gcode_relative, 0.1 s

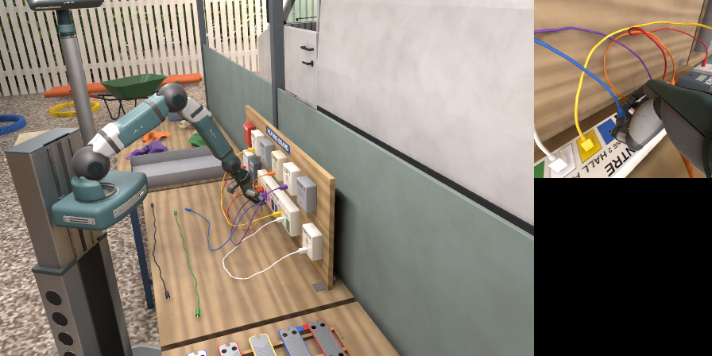R 500 444 139, 79 -1 -62, -44 69 -57, 3, tips 18 34 107, 19 58 109, 7 46 62. Base. Camera 939 -1106 964, -24 88 -40, 97 25 -4

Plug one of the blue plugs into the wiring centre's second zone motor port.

G91 G1 X0.0 Y0.0 Z0.0 A0.0 B0.0 C0.0 S0.0
